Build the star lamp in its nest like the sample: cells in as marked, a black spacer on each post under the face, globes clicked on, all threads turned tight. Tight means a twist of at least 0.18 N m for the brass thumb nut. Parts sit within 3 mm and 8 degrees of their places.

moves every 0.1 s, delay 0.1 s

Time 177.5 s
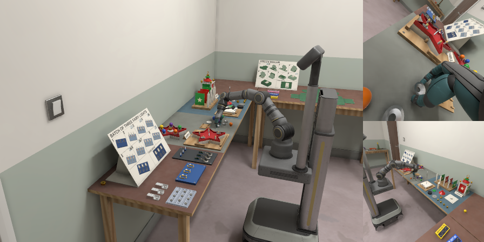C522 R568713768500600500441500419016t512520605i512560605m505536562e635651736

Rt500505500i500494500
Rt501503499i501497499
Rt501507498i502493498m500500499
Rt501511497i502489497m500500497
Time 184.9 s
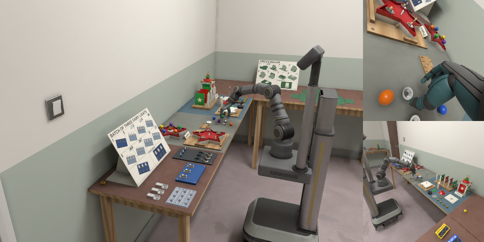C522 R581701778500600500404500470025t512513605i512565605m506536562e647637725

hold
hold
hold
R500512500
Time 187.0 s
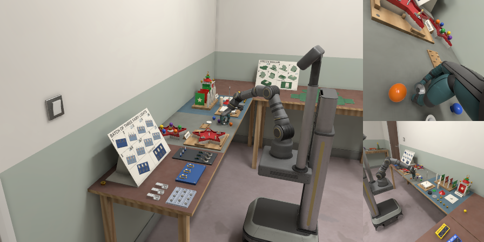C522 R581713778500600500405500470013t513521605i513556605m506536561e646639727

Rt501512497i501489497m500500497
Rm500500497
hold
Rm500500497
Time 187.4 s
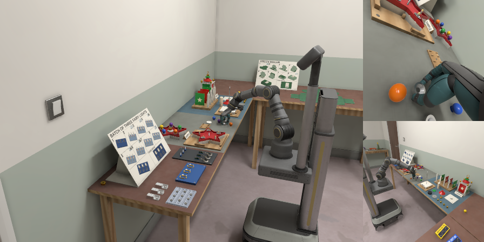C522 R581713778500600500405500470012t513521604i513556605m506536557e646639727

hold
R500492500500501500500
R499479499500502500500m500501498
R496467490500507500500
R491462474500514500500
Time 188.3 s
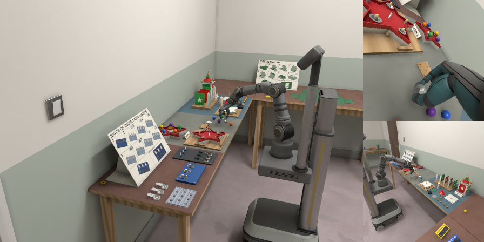C522 R576697764500600500400500496012t513521604i513556605m506537553e651630710

R479490436500535500500
R479491437500534501500
R479493439499534501500
R479496437499533500500e499501480
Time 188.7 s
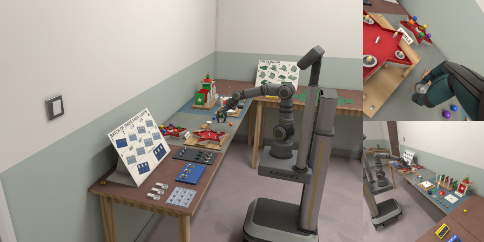C522 R569693739501600500408500539012t513521604i513556605m506537553e659627693

R479498437499533500500
R479500439500530500500
R480499442500524501500
R482499450500517502500
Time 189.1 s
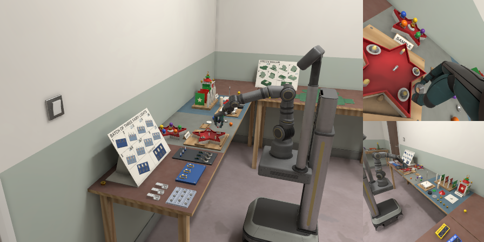C522 R562693715501600500431501573012t513521604i513556605m506537553e657627689

R486502460500510501500
R490508472500505500500
R494511483
hold
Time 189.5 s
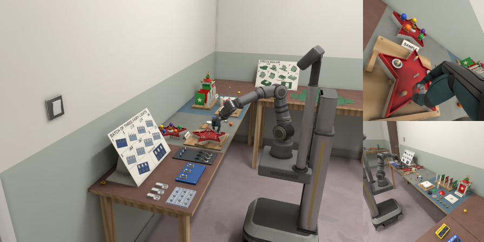C522 R556693699500600500444500583012t513521604i513556605m506537553e647629700

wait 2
R500500501
hold
R500500501
R500500502
hold
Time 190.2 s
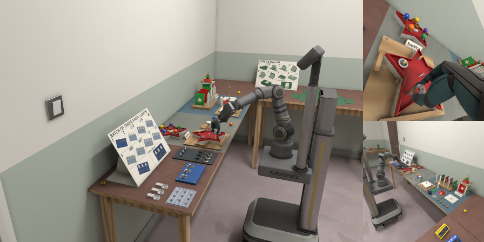C522 R556695697500600500444500583012t513521604i513556605m506537553e645630701

hold
hold
R500508500
R500517500
R500522500
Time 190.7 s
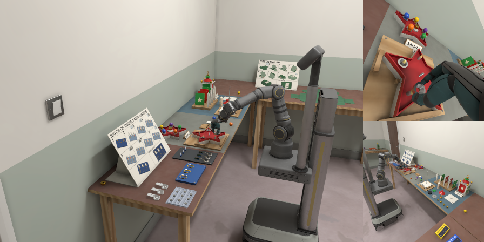C522 R556696697500600500444500583012t513521604i513556605m506537553e644630701

R499520500t500508498i501492498
R500513501t500503499i500497499
Rt500499500i500501500
Rt500499500i500501500
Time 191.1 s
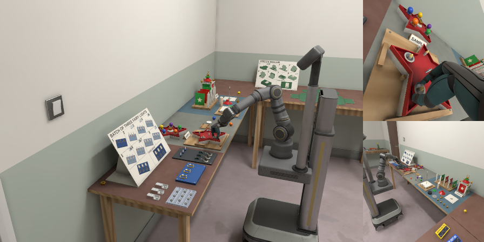C522 R555704697500600500444500583013t512521604i512556605m506537553e642631703

R500500500t500498500i500502500
Rt500498500i500502500
Rt500496500i500504500
Rt500498500m500500502
Rm500499504
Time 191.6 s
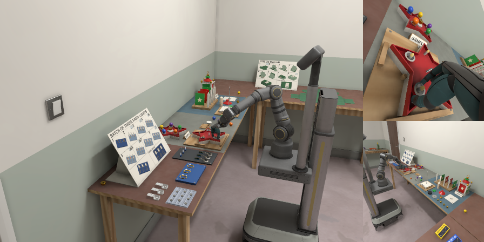C522 R555704697500600500444500583019t512517604i512560605m506537553e642631703

Rm500499506
Rm500499506
Rm500500505
hold
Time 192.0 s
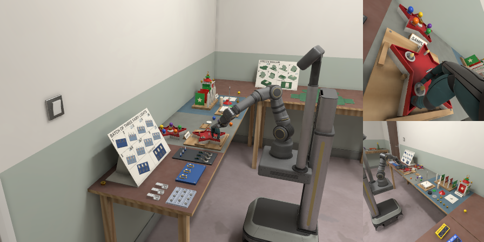C522 R555704697500600500444500583019t512517604i512562605m506536560e642631703

hold
R500486502t500497500i500503500
R501472506
R507466520
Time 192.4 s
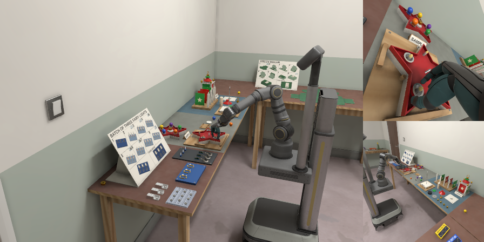C522 R555701697500600500444500583021t512516604i512563605m506536562e642631702

R513470537
R518484553500499500500
R520496562500498500500
R521504566500497500500
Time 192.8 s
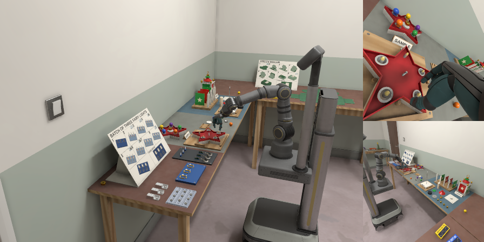C522 R560692711500600500443500582024t512514604i512565605m506536562e653628695

R522506568500497500500
R523507568500497501500
R523507567500497501500
R522507566501497500500
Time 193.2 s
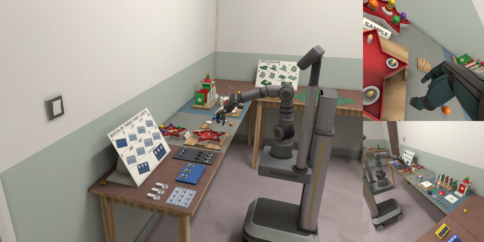C522 R568694737499600499440500580024t512514604i512565605m506536562e657627690

R522507566501497499500
R522507567500497500500
R522507566500497500500
R521506564501497500500
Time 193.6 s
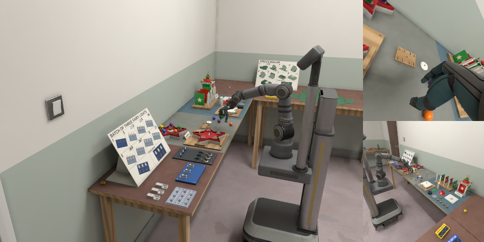C522 R576697762499600499437500578024t512514604i512565605m506536562e656628697

R520506561501497500500
R518506554
R515506545e501508530
R511507533
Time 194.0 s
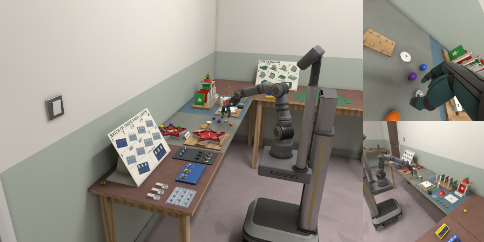C522 R584699784500600499435500576024t512514604i512565605m506536562e654630710

R508507523
R504505512
hold
R500500501
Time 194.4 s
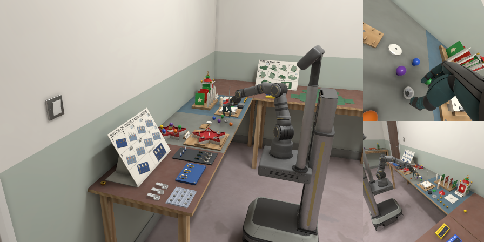C522 R586702792500600500435500576024t512514604i512565605m506536562e654632717

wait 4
R499500499
hold
hold
hold
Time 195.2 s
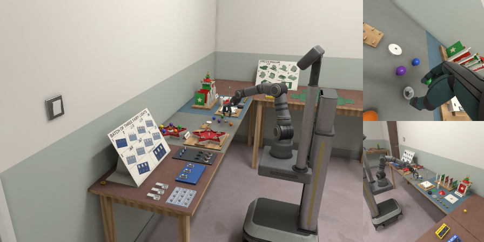C522 R586702792499600500435500576024t512514604i512565605m506536562e654632717

R499511501
R498522501
R498529500
R499526500
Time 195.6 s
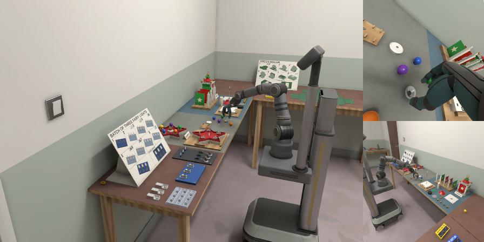C522 R586706792500600500435500576024t512514604i512565605m506536562e654633718

R500517500
hold
hold
Rt501503500i501497500
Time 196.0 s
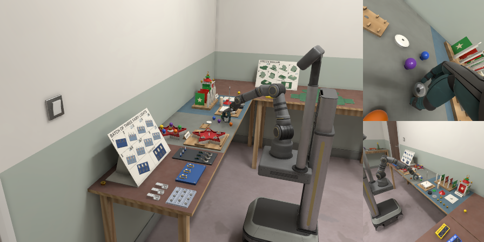C522 R586713792500600500435500576024t512514604i512565605m506536562e652634720

Rt501506500i501495500
Ri500495500
Rt500504500i500495500
Rt500504500i500495500
Ri500495500
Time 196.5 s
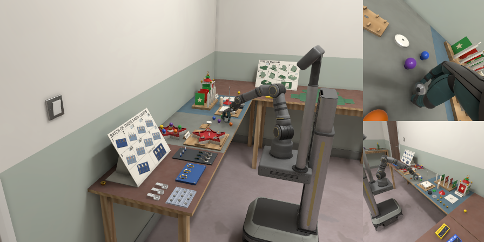C522 R586713792500600500435500576016t513519604i513559605m506536562e652634720

Rt500499500i500499500
Rt500503499i500496499
Rt500508498i501492498m500500498
Rt501511497i501490497m500500497
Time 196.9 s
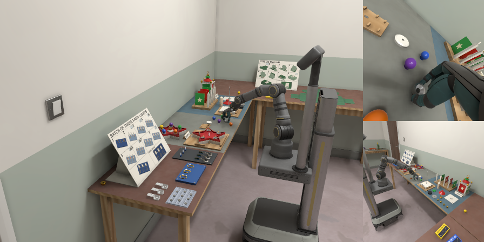C522 R586713792500600500435500576015t513520604i513557605m506536562e652634720

Rt501510498
Rt501510498i501490497m500500497
Rt501510498
Rm500500497
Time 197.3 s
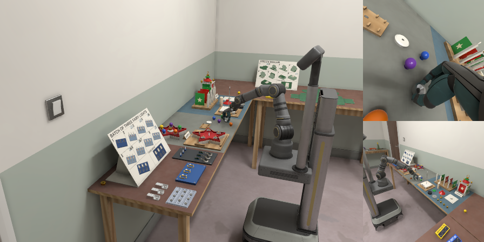C522 R586713792500600500435500576012t513521604i513556605m506536559e652634720

hold
hold
R499485499500499499500m500500497
R496470495500498499500
R486462482500496500500
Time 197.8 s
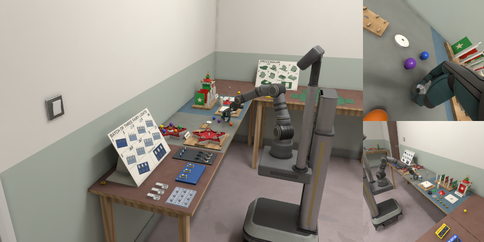C522 R586711792500600500435500576012t513521604i512556605m506537555e653633720

R474466466500493500500
R464476452500490500500m500501499
R459486444500488500500
R456492441500487500500
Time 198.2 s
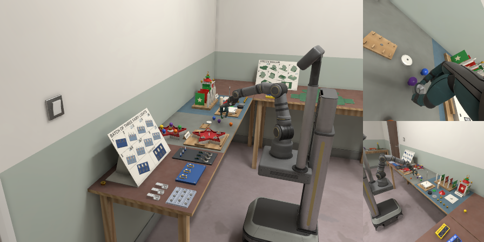C522 R578699781500600500429500570012t513521604i512556605m506537553e653631712

R455494440499487500500
R456494440499486500500
R456494440499486500500
R456494441500486500500
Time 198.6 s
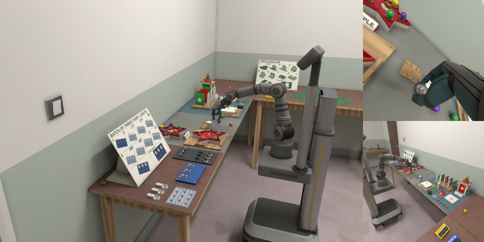C522 R561696758500600500418500557013t513521604i512556605m506538553e650630708

R456494441500487500500
R457494442500488501500e481506507
R459495445499490501500
R463496451499492501500
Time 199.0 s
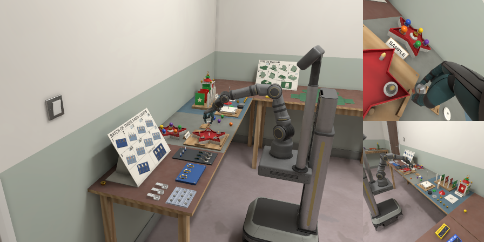C522 R545694735501600500409500542013t513521604i512556605m506538553e644631708

R469499458500495500500
R478504470
R486509481
R493508491
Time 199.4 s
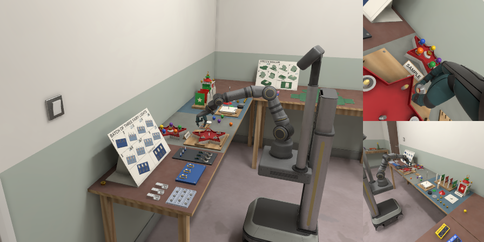C522 R533693718501600500406500535013t513521604i512556605m506538553e636635709

hold
hold
hold
hold
hold
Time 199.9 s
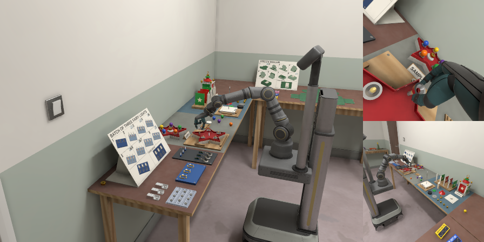C522 R531695716500600500406500535013t513521604i512556605m506538553e634635709

R501500502
hold
hold
R500499501
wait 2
R499508500
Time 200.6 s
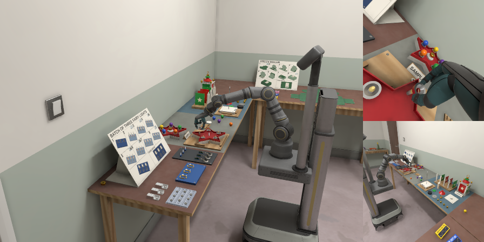C522 R531695716500600500406500535013t513521604i512556605m506538553e634635709

R498517500
R498522500
R499520500t500508498i501493498
R500513500t500503500i500498500
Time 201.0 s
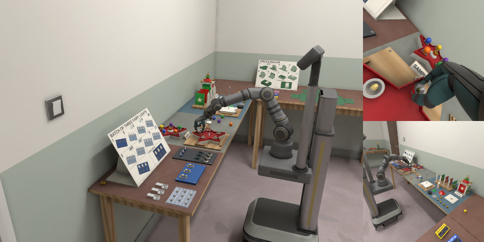C522 R531701716500600500406500535013t513521604i512556605m506538553e633636710

Rt500499500i500501500
Rt500498500i500501500
Rt500498500i500501500
Rt500498500i500502500
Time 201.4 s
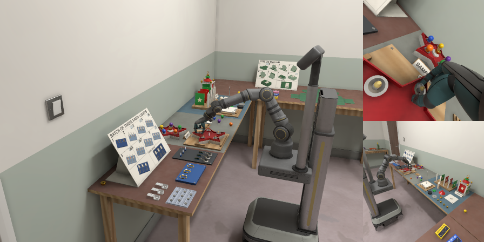C522 R531704716500600500406500535016t512519604i512558605m506538553e632637710

Rt500498500i500502500
Ri500502500m500500501
Ri500502500m500499505
Ri500502500
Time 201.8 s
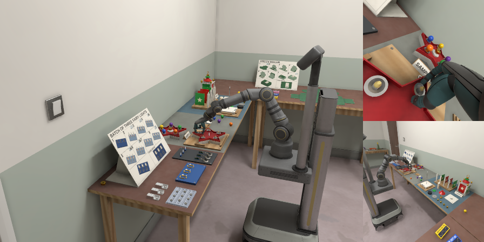C522 R531704716500600500406500535019t512517604i512560605m506537553e632636710

Rm499500505
Rm499500505
hold
hold
